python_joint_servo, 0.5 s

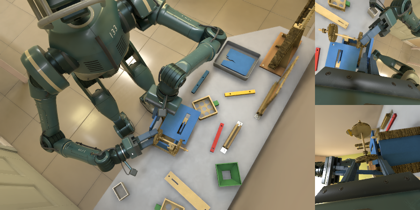R joints 22 34 -26 107 -72 52 24, 451 -44 181, 19 98 -10, 9 -12 -99, 61. L joints 76 25 -57 107 -90 93 14, 416 1 249, 2 -45 -89, -89 -40 19, 6. Torso joints 334. Base. Camera 678 -85 1045, -34 14 -93, 62 78 -11
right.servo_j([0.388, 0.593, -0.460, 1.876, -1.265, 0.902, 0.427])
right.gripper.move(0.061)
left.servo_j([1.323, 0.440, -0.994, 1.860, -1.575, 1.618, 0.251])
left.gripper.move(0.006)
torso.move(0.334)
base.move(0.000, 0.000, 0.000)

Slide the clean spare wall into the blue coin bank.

right.servo_j([0.384, 0.592, -0.474, 1.855, -1.279, 0.912, 0.419])
right.gripper.move(0.054)
left.servo_j([1.313, 0.444, -0.993, 1.825, -1.568, 1.614, 0.220])
left.gripper.move(0.005)
torso.move(0.333)
